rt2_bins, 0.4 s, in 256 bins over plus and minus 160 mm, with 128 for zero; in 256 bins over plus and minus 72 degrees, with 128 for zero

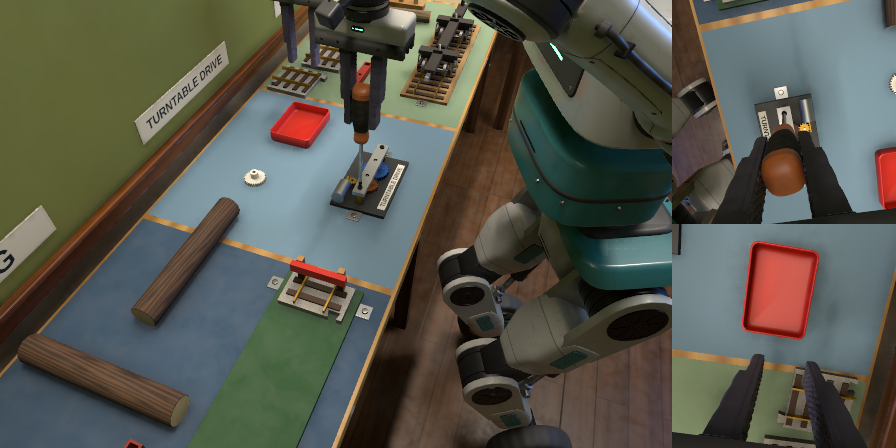R 500 -320 929, 0 0 -100, 92 -40 0, 40. L 400 -13 995, 0 0 -100, 90 -44 0, 29. Base. Camera 450 640 1455, -1 -68 -73, -100 3 -2

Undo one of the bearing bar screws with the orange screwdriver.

0 128 128 128 128 128 128 175 128 128 135 128 128 124 255 128 128 128
